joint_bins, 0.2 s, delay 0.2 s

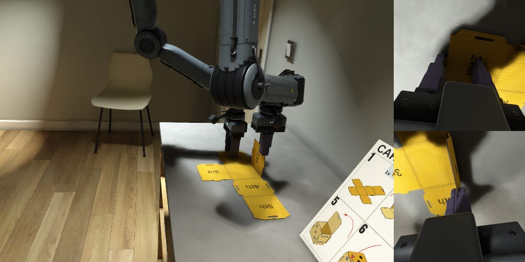R joints -10 13 -16 97 -58 -79 8, 300 -162 94, 0 0 -100, 92 -38 0, 1. L joints 7 5 -46 68 -28 -67 49, 316 7 13, -1 -3 -100, -38 -92 4, 51. Torso joints 767. Base. Camera -454 -817 551, 55 74 -39, 82 -57 7

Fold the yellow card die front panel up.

128 128 128 128 128 128 128 0 126 128 131 135 125 122 129 136 128 128 128 128
